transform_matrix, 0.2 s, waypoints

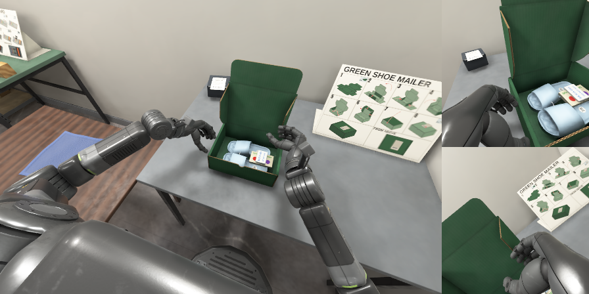R 501 -1 194, 58 77 -26, 80 -60 0, 35, tips 15 22 124, 21 72 126, 4 72 126, -13 72 121, -28 74 109. L 457 226 97, 1 -51 -86, -100 -1 0, 57, tips 15 -11 124, 21 -84 125, 4 -83 126, -12 -83 122, -27 -85 109. Base. Head 20 51. Camera 70 28 625, 57 22 -79, 35 -94 -1
right matrix: 0.162 0.797 0.583 0.501 0.206 -0.605 0.769 -0.001 0.965 -0.004 -0.262 0.194; gripper: 0.035; thumb: 0.015 0.022 0.124; index: 0.021 0.072 0.126; middle: 0.004 0.072 0.126; ring: -0.013 0.072 0.121; little: -0.028 0.074 0.109
left matrix: 0.009 -1.000 0.008 0.457 -0.860 -0.012 -0.510 0.226 0.510 -0.002 -0.860 0.097; gripper: 0.057; thumb: 0.015 -0.011 0.124; index: 0.021 -0.084 0.125; middle: 0.004 -0.083 0.126; ring: -0.012 -0.083 0.122; little: -0.027 -0.085 0.109
base: 0.000 0.000 0.000
head: 0.358 0.888

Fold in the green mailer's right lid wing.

right matrix: 0.162 0.798 0.580 0.497 0.206 -0.603 0.771 -0.030 0.965 -0.005 -0.262 0.198; index: 0.021 0.071 0.126; middle: 0.004 0.073 0.126; ring: -0.013 0.071 0.122
left matrix: 0.026 -0.999 -0.033 0.452 -0.866 -0.006 -0.500 0.224 0.499 0.041 -0.865 0.084; gripper: 0.055; index: 0.019 -0.080 0.125
head: 0.360 0.886
